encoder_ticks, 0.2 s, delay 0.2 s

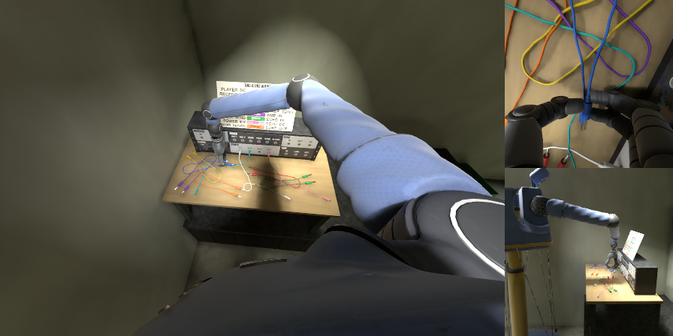R joints 79 19 -105 74 -71 -2 157, 822 -57 32, -8 -1 -100, 98 -20 -7, 6, tips 0 -18 157, 15 9 160, -15 12 159. Torso joints 914. Head -19 53. Camera 128 -10 862, 57 -20 -80, -32 -95 1
2946,2261,851,2888,1236,2030,3840,6,0,-18,157,15,9,160,-15,12,159,914,1833,2651

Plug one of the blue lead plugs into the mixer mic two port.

2963,2264,849,2903,1226,2042,3850,0,0,1,145,15,-8,149,-15,-5,150,913,1834,2650
